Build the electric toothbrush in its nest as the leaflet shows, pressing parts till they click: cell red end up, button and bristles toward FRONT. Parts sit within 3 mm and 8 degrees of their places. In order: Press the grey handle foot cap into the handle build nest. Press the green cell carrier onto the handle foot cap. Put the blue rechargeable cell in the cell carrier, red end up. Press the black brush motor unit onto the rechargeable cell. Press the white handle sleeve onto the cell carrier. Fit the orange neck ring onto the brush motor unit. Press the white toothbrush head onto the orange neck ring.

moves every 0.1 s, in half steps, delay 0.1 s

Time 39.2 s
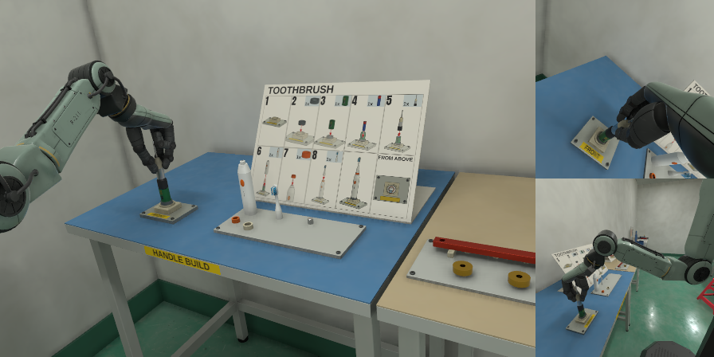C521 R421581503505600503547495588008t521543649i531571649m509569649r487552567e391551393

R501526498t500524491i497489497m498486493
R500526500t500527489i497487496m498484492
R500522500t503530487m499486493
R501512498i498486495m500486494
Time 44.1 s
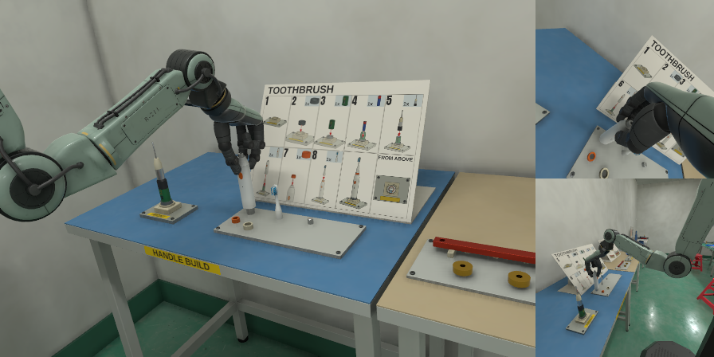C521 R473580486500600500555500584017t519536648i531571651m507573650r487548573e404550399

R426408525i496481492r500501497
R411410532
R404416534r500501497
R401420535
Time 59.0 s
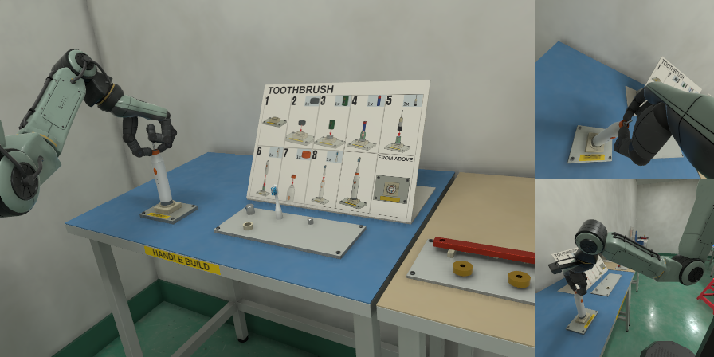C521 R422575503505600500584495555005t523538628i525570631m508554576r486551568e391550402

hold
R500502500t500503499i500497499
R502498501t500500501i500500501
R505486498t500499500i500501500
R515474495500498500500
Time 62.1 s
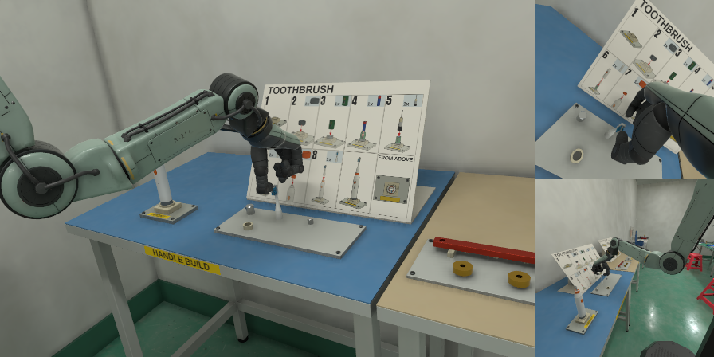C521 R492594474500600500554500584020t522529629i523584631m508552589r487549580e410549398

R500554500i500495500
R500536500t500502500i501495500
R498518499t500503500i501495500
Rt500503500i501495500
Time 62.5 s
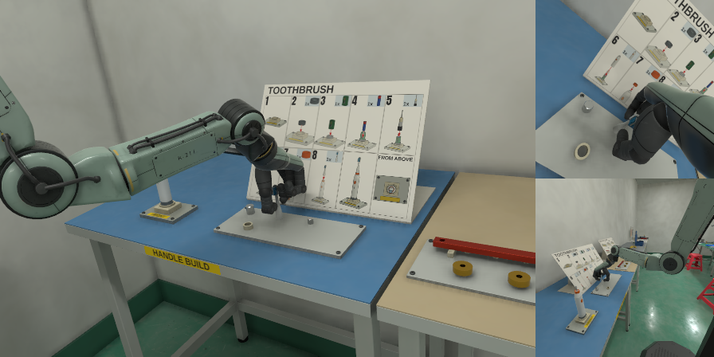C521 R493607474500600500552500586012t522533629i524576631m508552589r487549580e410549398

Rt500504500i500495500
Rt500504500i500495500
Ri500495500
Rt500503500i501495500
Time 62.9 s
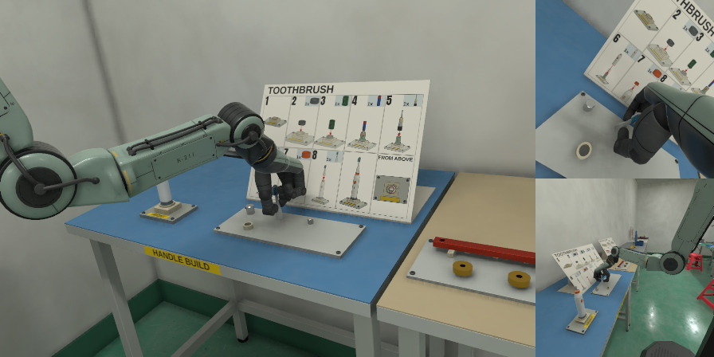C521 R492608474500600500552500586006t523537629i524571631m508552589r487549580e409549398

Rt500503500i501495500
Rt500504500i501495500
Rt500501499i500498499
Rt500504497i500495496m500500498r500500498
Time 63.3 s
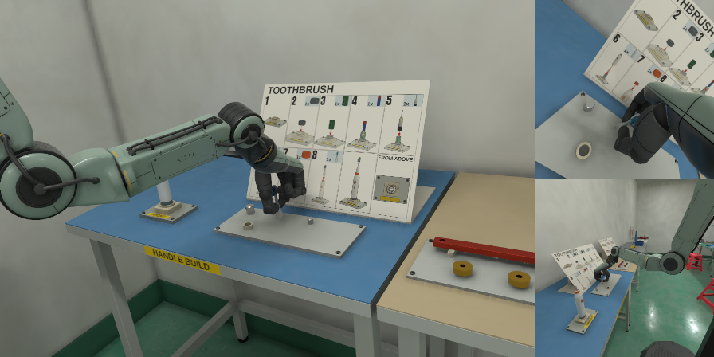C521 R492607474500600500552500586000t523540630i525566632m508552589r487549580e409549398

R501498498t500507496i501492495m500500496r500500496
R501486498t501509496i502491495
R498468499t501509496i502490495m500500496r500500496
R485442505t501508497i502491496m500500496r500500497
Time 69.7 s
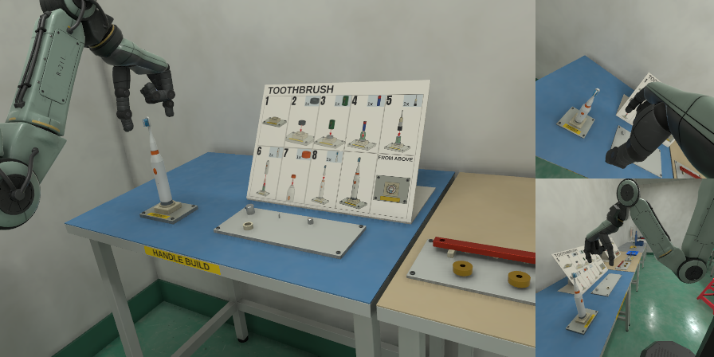C521 R431546477500600500559500581062t522500649i519610650m508553589r487549579e394551395

hold
hold
hold
hold
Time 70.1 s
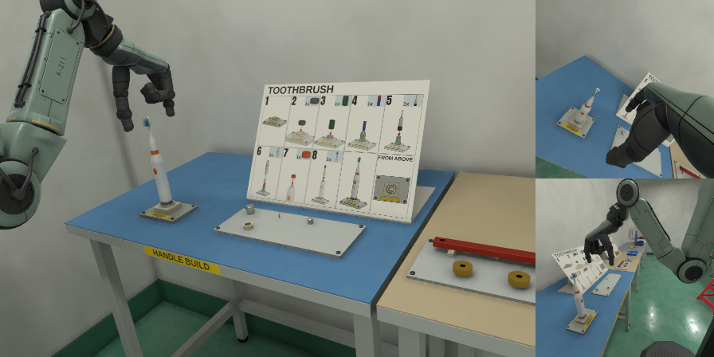C521 R431546477500600500559500581061t520501649i519610650m508553589r487549579e394551395

hold
hold
hold
hold
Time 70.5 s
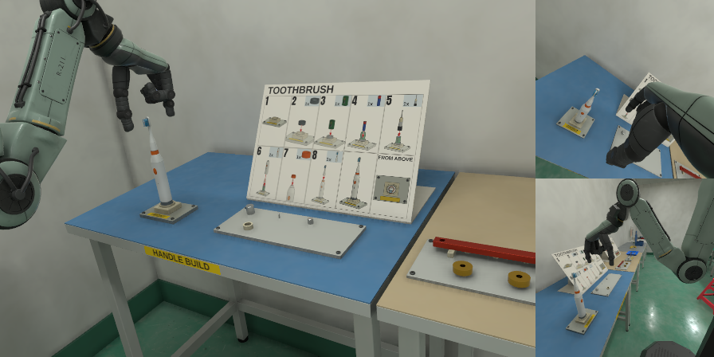C521 R431546477500600500559500581061t520501649i519610650m508553589r487549579e394551395

done
